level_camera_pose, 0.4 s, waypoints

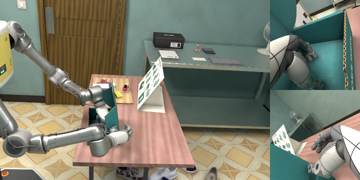R -15 789 1114, -11 25 96, 99 0 11, 37, tips 15 28 133, 25 81 135, 7 81 135, -11 82 131. L -113 903 1220, 0 100 0, -67 0 75, 59, tips 12 -12 134, 25 -87 135, 6 -87 135, -12 -89 131. Base. Camera 922, 4 45 89, 100 -8 0
R496697528489525596599500511037t500500500i500500500m500500500r500500500 L472726555500600500433500575059t500500500i500500500m500500500r500500500 B500500500

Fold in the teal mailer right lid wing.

R493695540489525596599500512044t499494501i500498500m500498500r500497500 L472728556500600499433501574060t501497500i500496500m500497501
